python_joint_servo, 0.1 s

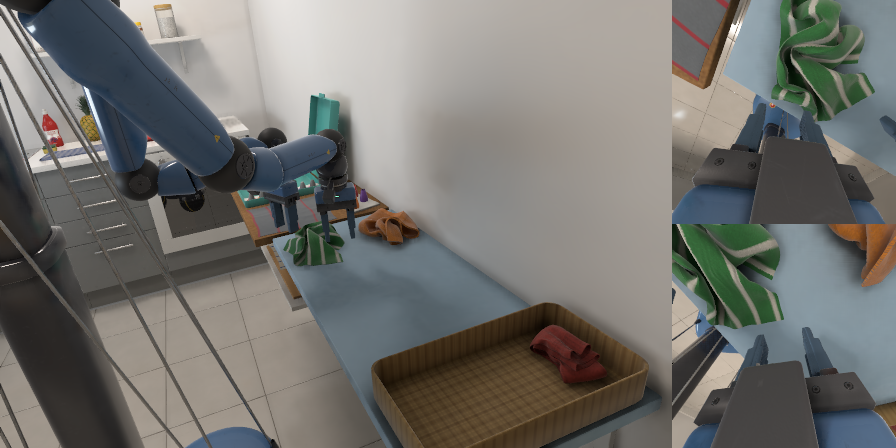R joints -38 30 58 0 -88 -36, 494 111 82, 0 0 -100, 96 -27 0, 51. L joints 6 -7 107 0 -100 18, 391 249 81, 0 0 -100, 41 -91 0, 50. Torso joints 807. Base. Camera 199 -833 540, 27 88 -40, 94 -34 -11
right.servo_j([-0.667, 0.523, 1.004, -0.003, -1.528, -0.631])
right.gripper.move(0.051)
left.servo_j([0.105, -0.118, 1.861, 0.003, -1.743, 0.314])
left.gripper.move(0.050)
torso.move(0.807)
base.move(0.000, 0.000, 0.000)

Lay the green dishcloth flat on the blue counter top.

right.servo_j([-0.669, 0.521, 1.009, -0.004, -1.531, -0.629])
left.servo_j([0.107, -0.120, 1.864, 0.004, -1.743, 0.313])
